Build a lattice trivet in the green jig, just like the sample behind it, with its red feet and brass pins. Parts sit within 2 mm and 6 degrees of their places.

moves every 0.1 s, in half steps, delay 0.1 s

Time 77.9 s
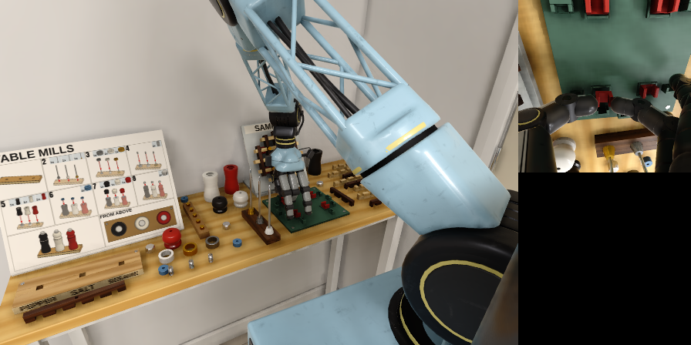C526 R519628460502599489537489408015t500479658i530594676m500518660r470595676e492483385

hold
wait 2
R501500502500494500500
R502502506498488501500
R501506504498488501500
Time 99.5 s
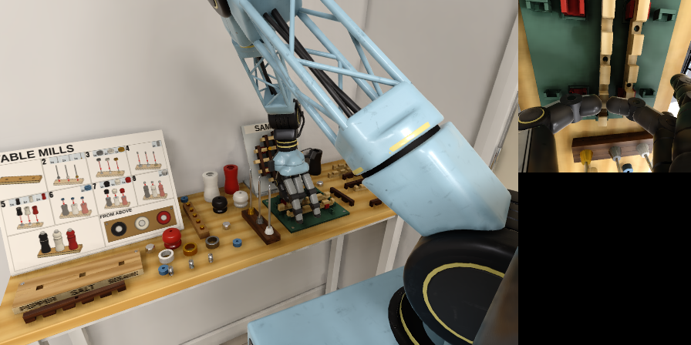C526 R523627453509599490543487411004t500484658i530596676m500512660r470596676e490480380

R497502497
Rt500511493i500499500m500485492r500499501
R500500497
R503502497
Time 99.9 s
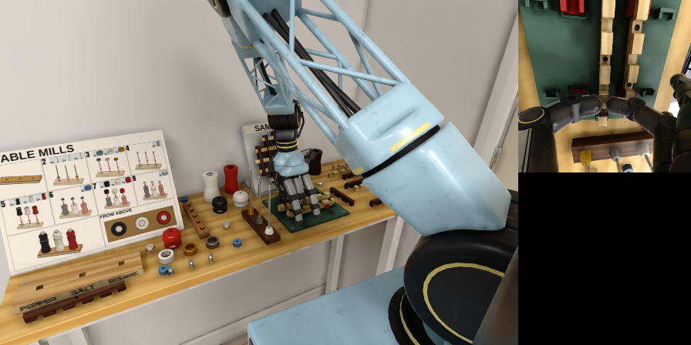C526 R523628452509599490543487411004t500484658i530595676m500512660r470595676e490480379

hold
R503502500
hold
R501500502
R498500501
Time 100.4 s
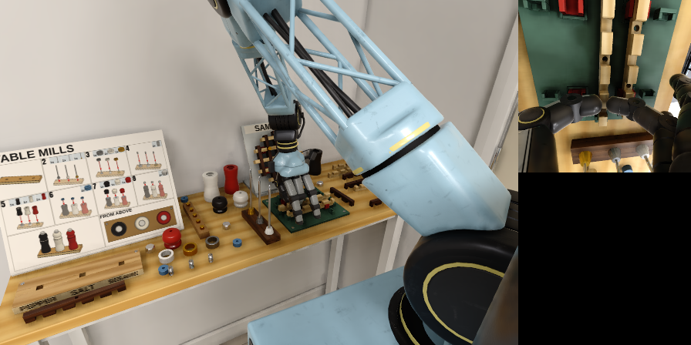C526 R523628452509599490543487411004t500485658i530595676m500512661r470595676e490480380

hold
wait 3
R500502500
R500504500
hold
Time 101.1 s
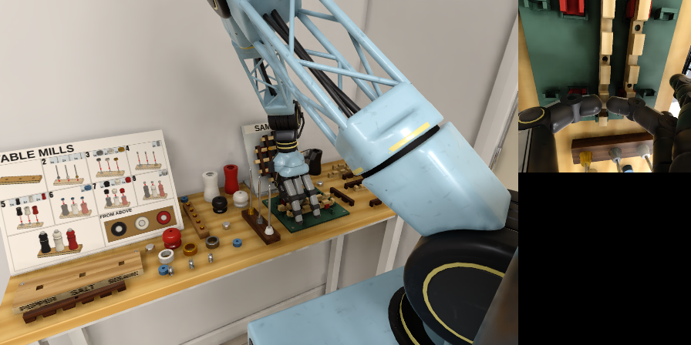C526 R523628452509599490543487411004t500485658i530595676m500512661r470595676e490480380

R500500500
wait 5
Rt500509494m500488493
Rt500503498m500495498
Rt500499500m500500501
Rm500501500
Rt500499500
Rt500498500m500502500
Rt500496500m500504500
Rm500505500
Rt500498500i500513493m500503500r500513493
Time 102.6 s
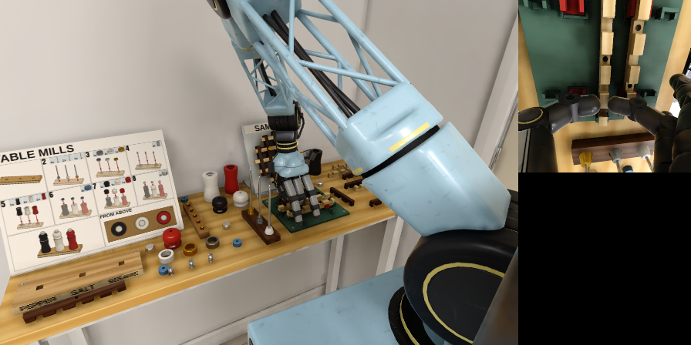C526 R523628452509599490543487411010t500482658i530595676m500515661r470595676e490480380

Ri500517491r500517491
Ri500517490r500521487
Ri500516489r500516489
Rt500501500i500514490r500513490
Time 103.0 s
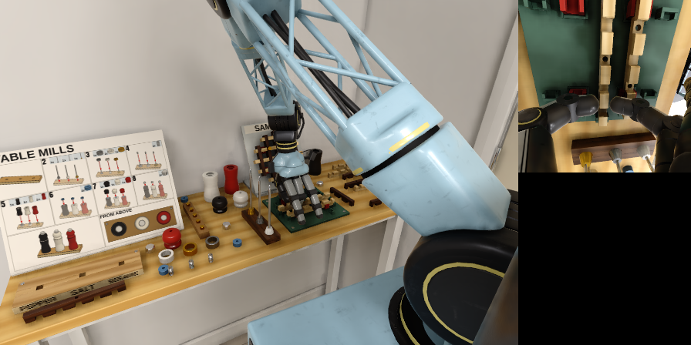C526 R523628452509599490543487411013t500481658i530611667m500517661r470613666e490480380

Ri500511492m500500499r500509493
hold
R502498499i500502498r500502498
R506488500r500501499
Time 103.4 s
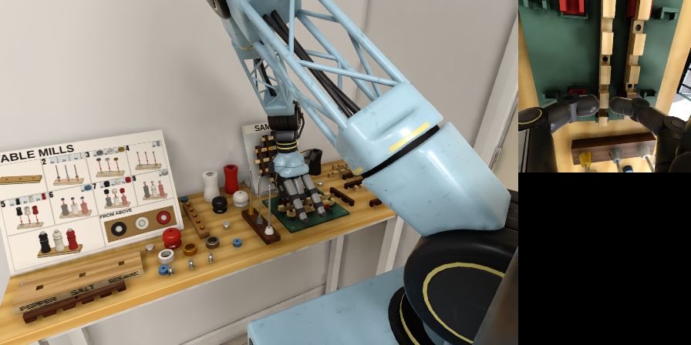C526 R523628452509599490543487411012t500481658i530623658m500517660r470624658e490480380

R512476505500496500500
R534476518500480500500r500503497
R557484532500460500500
R566492536500444500500
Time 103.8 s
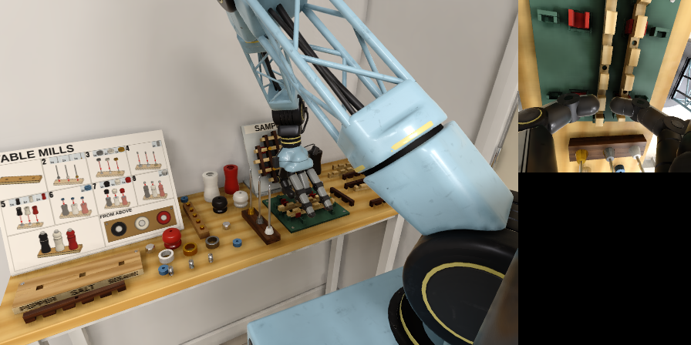C526 R530624456510599491556487418012t500481658i530624657m500517660r470623659e495477382

R559498531500434500500
R553498528500430500500
R553498528499430498500
R556498528499430498500
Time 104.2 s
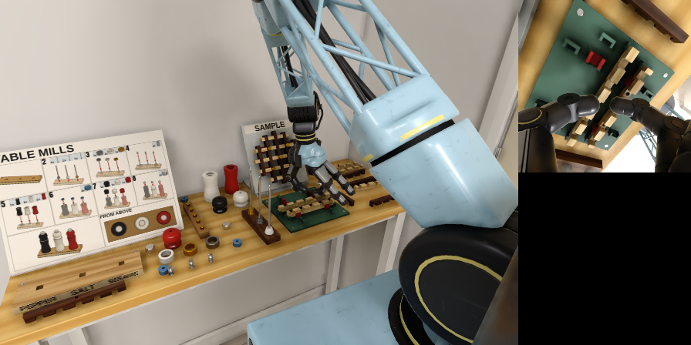C526 R540624462513599495586487450012t500481658i530624657m500517660r470622659e504475386

R555500526500430500500
R556500528500430500500
R556498528502430499500
R553500528502430499500
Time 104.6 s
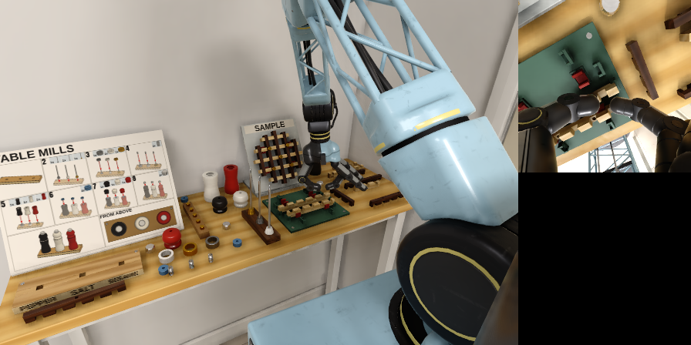C526 R552624468514599501599486500012t500481658i530624657m500517660r470622659e517472391

R555498526500430500500
R558498527500430500500
R558500527500430500500
R555500526502430499500
